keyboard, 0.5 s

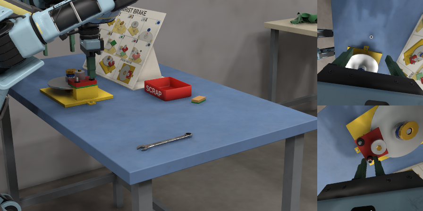R -236 439 1718, 0 100 1, -33 -1 95, 22. L -378 399 1913, 0 100 1, 84 -1 54, 95. Base. Camera 533, -1 31 95, 100 2 0

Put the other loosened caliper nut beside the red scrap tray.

R> e26
